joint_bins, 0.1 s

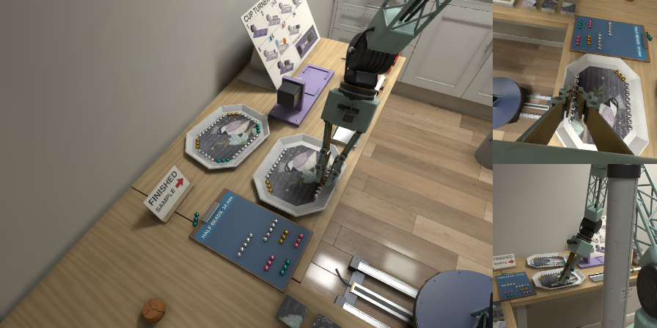R joints 10 45 113 -130 -39 36, 729 40 45, 0 49 -87, 100 -1 -1, 13. Torso joints 157. Camera 651 550 756, 34 -50 -80, -87 -50 -6

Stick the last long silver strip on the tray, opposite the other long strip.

128 129 128 129 129 127 10 128
